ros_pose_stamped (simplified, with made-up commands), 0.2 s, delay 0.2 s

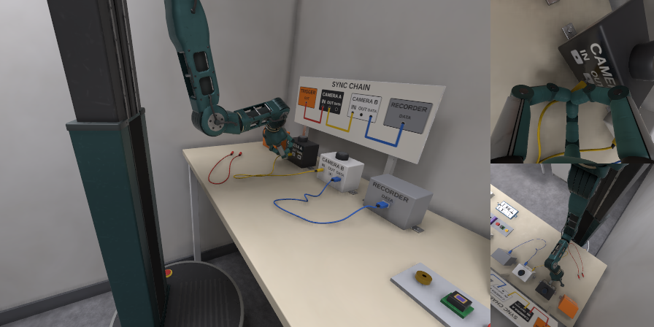R 464 217 44, 56 16 -82, 62 -73 28, 2, tips 0 -10 137, 5 3 134, -10 6 137. Base. Camera 129 -652 377, 16 91 -38, 99 -16 4
pose: {position: {x: 0.4640, y: 0.2172, z: 0.0441}, orientation: {x: 0.879, y: 0.367, z: 0.302, w: 0.035}}
gripper: {position: 0.0020}
thumb: {thumb_x: 0.0000, thumb_y: -0.0102, thumb_z: 0.1372}
index: {index_x: 0.0055, index_y: 0.0032, index_z: 0.1336}
middle: {middle_x: -0.0099, middle_y: 0.0057, middle_z: 0.1375}
base: {forward: 0.0000, left: 0.0000, turn_left: 0.000}

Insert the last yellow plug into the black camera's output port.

pose: {position: {x: 0.4684, y: 0.2190, z: 0.0444}, orientation: {x: 0.879, y: 0.367, z: 0.302, w: 0.035}}
gripper: {position: 0.0000}
thumb: {thumb_x: 0.0000, thumb_y: -0.0051, thumb_z: 0.1334}
index: {index_x: 0.0044, index_y: 0.0021, index_z: 0.1329}
middle: {middle_x: -0.0029, middle_y: 0.0017, middle_z: 0.1324}
